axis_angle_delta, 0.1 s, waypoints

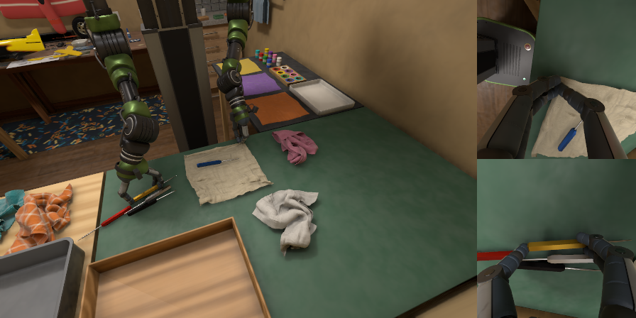R 450 -242 19, 0 0 -100, -44 90 0, 78, tips 0 -51 146, 12 38 146, -12 49 146. L 314 157 25, 9 0 -100, 98 17 9, 0, tips 0 5 146, 12 -2 147, -12 -3 147. Base. Camera 986 -65 600, -68 21 -70, 32 95 -4

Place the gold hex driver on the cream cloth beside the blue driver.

right position: -0.1 0.0 1.0; rotation: -0.24 -0.03 -0.97 0.7; gripper: 5.8; thumb: 0.0 1.2 -0.1; index: 0.0 -0.7 -0.1; middle: 0.0 -1.1 0.0
left position: 0.0 0.0 0.0; rotation: -0.12 -0.99 0.06 0.9; thumb: 0.0 -2.8 -1.8; index: 0.0 2.2 -1.3; middle: 0.0 2.3 -1.3
base: 0.0 0.0 0.0
